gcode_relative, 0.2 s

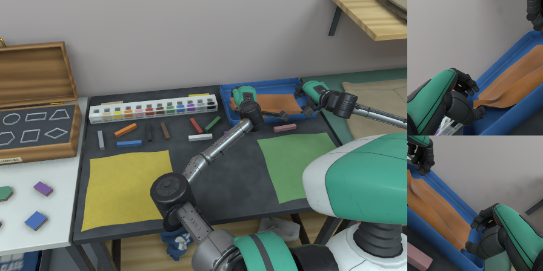R 728 -164 859, 46 -1 -89, 88 15 45, 29, tips 15 25 125, 21 69 126, 4 70 125, -12 70 121, -28 72 109. L 759 37 852, 54 -1 -84, -83 20 -53, 34, tips 15 -22 124, 21 -71 125, 4 -71 125, -13 -72 122, -28 -74 109. Base. Camera -73 355 1593, 68 -14 -72, -20 -98 1

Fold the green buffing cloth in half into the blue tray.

T1 G91 G1 X-2.6 Y0.0 Z8.2 A0.3 B0.7 C0.0 S45.6
T1 M100 (thumb) 0.0 -9.1 -0.2
T1 M100 (index) 0.0 8.9 0.0
T1 M100 (middle) 0.0 8.9 0.0
T1 M100 (ring) 0.0 8.9 0.0
T1 M100 (little) 0.0 8.8 0.0
T2 G91 G1 X-5.4 Y0.0 Z8.1 A0.1 B1.4 C0.0 S47.2
T2 M100 (thumb) -0.2 6.1 -0.2
T2 M100 (index) 0.0 -6.4 0.0
T2 M100 (middle) 0.0 -6.3 0.0
T2 M100 (ring) 0.0 -6.9 0.0
T2 M100 (little) 0.0 -6.9 0.0
